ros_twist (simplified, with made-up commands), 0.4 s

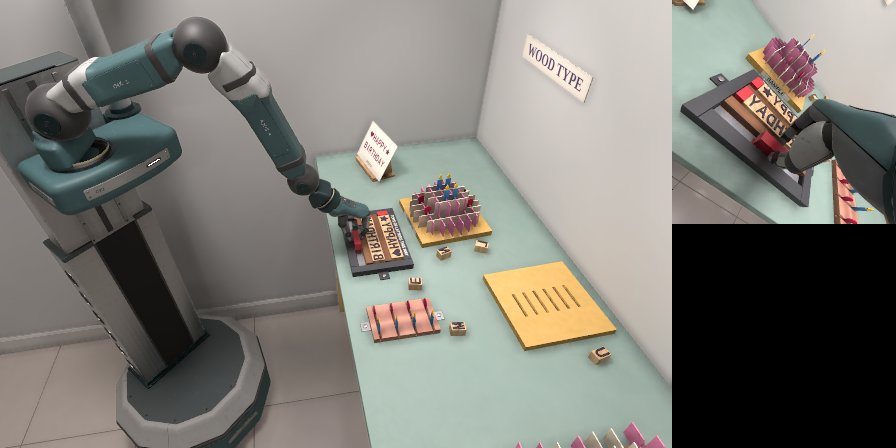R 519 396 42, 10 -3 -99, 69 72 5, 5, tips 16 32 124, 16 58 126, 7 45 63. Base. Camera 1028 -271 824, -49 57 -66, 78 62 -5

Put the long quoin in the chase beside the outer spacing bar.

twist: {linear: {x: 0.001, y: 0.001, z: -0.014}, angular: {x: 0.00, y: 0.00, z: 0.00}}
gripper: {position: 0.000}
thumb: {thumb_x: 0.000, thumb_y: 0.000, thumb_z: 0.000}
index: {index_x: 0.000, index_y: 0.000, index_z: 0.000}
middle: {middle_x: 0.000, middle_y: 0.000, middle_z: 0.000}
cmd_vel: {linear: {x: 0.000, y: 0.000}, angular: {z: 0.000}}
